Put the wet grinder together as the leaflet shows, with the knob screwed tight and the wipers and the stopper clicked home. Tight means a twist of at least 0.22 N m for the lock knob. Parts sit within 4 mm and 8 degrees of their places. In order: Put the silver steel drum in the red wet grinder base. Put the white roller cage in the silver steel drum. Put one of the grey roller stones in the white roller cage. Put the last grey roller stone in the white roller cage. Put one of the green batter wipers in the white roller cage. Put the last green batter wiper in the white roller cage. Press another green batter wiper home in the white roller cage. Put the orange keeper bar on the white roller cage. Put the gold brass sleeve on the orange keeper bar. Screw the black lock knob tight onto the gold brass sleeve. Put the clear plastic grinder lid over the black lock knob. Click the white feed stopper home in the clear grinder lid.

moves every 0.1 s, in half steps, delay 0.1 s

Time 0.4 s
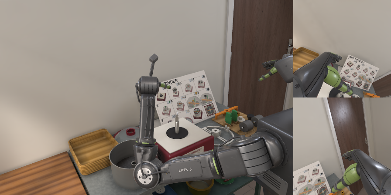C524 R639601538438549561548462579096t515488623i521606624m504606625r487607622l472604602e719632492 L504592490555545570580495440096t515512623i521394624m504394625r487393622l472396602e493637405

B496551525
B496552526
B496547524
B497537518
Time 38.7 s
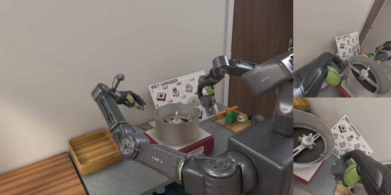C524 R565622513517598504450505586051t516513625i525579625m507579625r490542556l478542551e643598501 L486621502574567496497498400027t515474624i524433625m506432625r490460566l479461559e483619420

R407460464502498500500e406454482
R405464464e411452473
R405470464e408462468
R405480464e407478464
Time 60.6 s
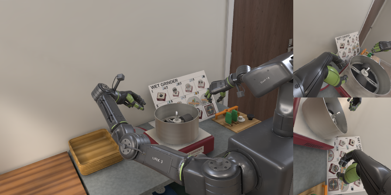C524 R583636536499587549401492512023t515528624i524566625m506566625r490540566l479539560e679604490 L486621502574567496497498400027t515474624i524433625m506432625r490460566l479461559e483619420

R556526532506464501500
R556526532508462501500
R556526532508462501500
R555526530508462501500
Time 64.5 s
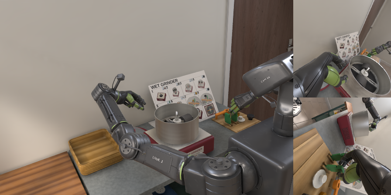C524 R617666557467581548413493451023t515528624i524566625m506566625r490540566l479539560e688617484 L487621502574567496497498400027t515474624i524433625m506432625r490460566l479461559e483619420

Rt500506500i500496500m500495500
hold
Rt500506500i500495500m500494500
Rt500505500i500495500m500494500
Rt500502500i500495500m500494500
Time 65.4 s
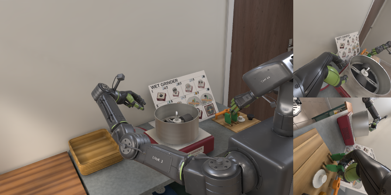C524 R617666557467581548413493451011t515533624i524558625m506559625r490540566l479539559e688617484 L487621502574567496497498400027t515474624i524433625m506432625r490460566l479461559e483619420

Rt502522493i498491497m499489496r500500497l501500497
R500486498t502520493m499489495r500500497
R500466498r500500497l501501497
R493440495r500500497
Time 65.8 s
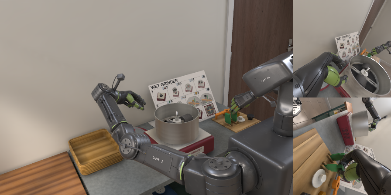C524 R617664557467581548413493451009t515535624i523559625m506559626r490540562l479539556e687617484 L487621502574567496497498400027t515474624i524433625m506432625r490460566l479461559e483619420

R486416490r500500497l500500498
R473406484r500500497l500500498
R456408478e487472510 Le502500502
R439414473500498500500
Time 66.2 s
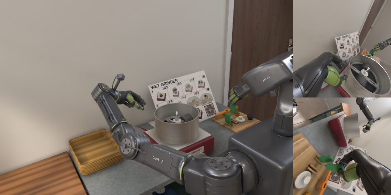C524 R613647555467581548413493451008t515535624i523559625m506559626r490540559l479540553e688614484 L487621502574567496497498400027t515474624i524433625m506432625r490460566l479461559e483619420

R430420468r500501498l500501498
R426428465
R423434461
R419440460r499502499l500501499
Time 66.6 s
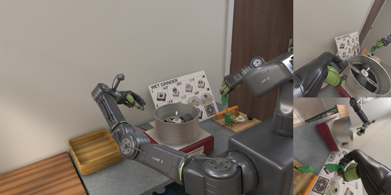C524 R597631549467581548413494451008t515535624i523559625m506559626r491541557l479541551e683608487 L487621502574567496497498400027t515474624i524433625m506432625r490460566l479461559e483619420

R415444459e459470523
R415448459e453468523
R413454459500498502500e451472522
R410458457e446472520
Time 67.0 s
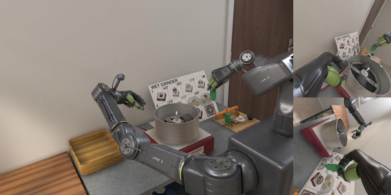C524 R579619541467581548413493451008t515535624i523559625m506559626r490543556l478542551e674602492 L487621502574567496497498400027t515474624i524433625m506432625r490460566l479461559e483619420

R408460455e440468519
R408466455e434468518
R408472455t501520493e433470514
R408478455502498500500e427474513
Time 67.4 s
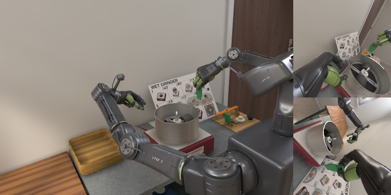C524 R558612532466581547414493450008t515535624i523559625m506559626r490543556l478542551e662595496 L486621502574567496497498400027t515474624i524433625m506432625r490460566l479461559e483619420

R406486454e425476510
R404494454e424478506
R406506456e422486504
R414524457e429492501
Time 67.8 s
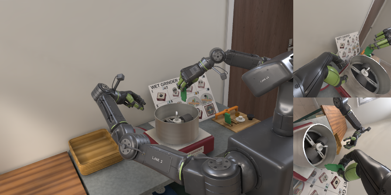C524 R537610523466581548414494449008t515535624i523559625m506559626r490543556l478542551e645590498 L486621502574567496497498400027t515474624i524433625m506432625r490460566l479461559e483619420

R425542463e439504501
R445552472e456514503
R467558483500498502500e474518504
R486550490e489522506
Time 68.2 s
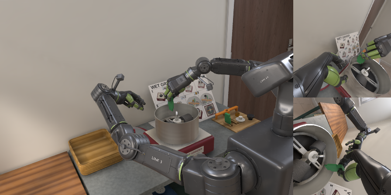C524 R522620516466581548414494449008t515535624i523559625m506559626r490543556l478542551e632589499 L486621502574567496497498400027t515474624i524433625m506432625r490460566l479461559e483619420

R497534494500500502500
R501520496t500519493
R502510498
R502506500
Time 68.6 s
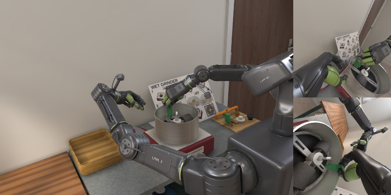C524 R520627515465581548414493449008t514535624i523559625m506559626r490543556l478542551e631593500 L486621502574567496497498400027t515474624i524433625m506432625r490460566l479461559e483619420

R502504500
R502502500
R502502498
hold
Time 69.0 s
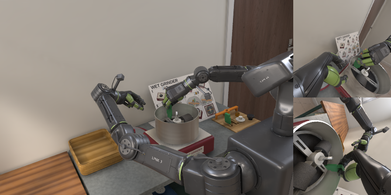C524 R520628515465581548414493449008t514535624i523559625m506559626r490543556l478542551e631593500 L486621502574567496497498400027t515474624i524433625m506432625r490460566l479461559e483619420

R502500498
hold
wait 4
R504498499
hold
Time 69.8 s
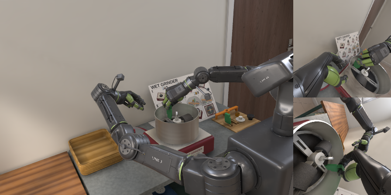C524 R520629515465581548414493449008t514535624i523559625m506559626r490543556l478542551e631594500 L486621502574567496497498400027t515474624i524433625m506432625r490460566l479461559e483619420

R504498499
hold
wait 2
R502502500500494498500
R502506500498490498500
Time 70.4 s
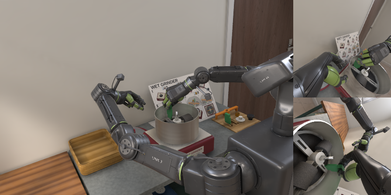C524 R521629515465581547414493449008t514535624i523559625m506559626r490543556l478542551e631594500 L486621502574567496497498400027t515474624i524433625m506432625r490460566l479461559e483619420

R502508500
R502508500500498500500
R502510498
R502512498
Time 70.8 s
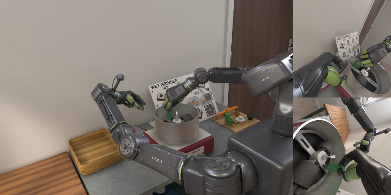C524 R521631516464582545417493445008t514535624i523559625m506559626r490543556l478542551e631596501 L486621502574567496497498400027t515474624i524433625m506432625r490460566l479461559e483619420

R502516498
R502520498
R502516500
R502508500
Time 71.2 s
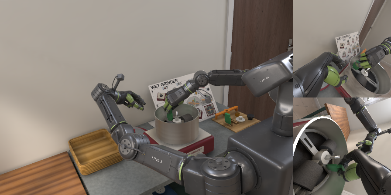C524 R521635515464582545417494445008t514535624i523559625m506559626r490543556l478542551e631598501 L486621502574567496497498400027t515474624i524433625m506432625r490460566l479461559e483619420

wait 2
R502498498
hold
Rt500515495i500493498m500492497
R502496498t500505498i500498499m500497499
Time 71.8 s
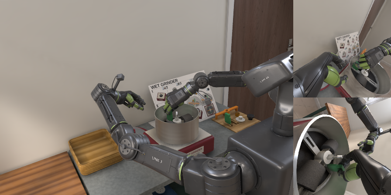C524 R521636516464582545417494445008t514535624i523559625m506559626r490543556l478542551e631599501 L486621502574567496497498400027t515474624i524433625m506432625r490460566l479461559e483619420

R502492498t500499500i500501500m500501500
R504476497t500497500i499503500m500503500e495484497
R504456497t500496500i499505500m500505500
R506430501t500493500i500507500m500507500r500500503l500499504
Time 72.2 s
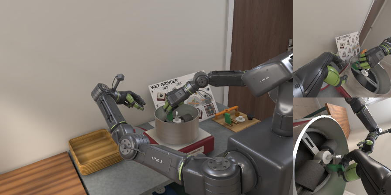C524 R521634516464582545417494445013t514533625i523561625m506561626r490543556l478542551e631598501 L486621502574567496497498400027t515474624i524433625m506432625r490460566l479461559e483619420

R511412504498500498500t501495500i501504500m500504499r500499504l500499503
R526412510493500497500t501498500r500498507l501498505
R541424516491500495500r500499504l500499502e513474494
R561446527491502493500r500501504l500500502e528480496
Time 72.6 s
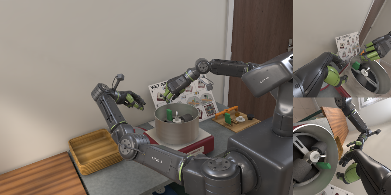C524 R523618517465583543417493445024t515527625i523566625m506566625r490541560l478540554e631592499 L486621502574567496497498400027t515474624i524433625m506432625r490460566l479461559e483619420

R578468533489502492500r500500502l500500502e538496500
R587494537487500492500r500500502e547512503
R591514541486500490500e549520503
R591528541484502490500r500499501l501500502e547524503
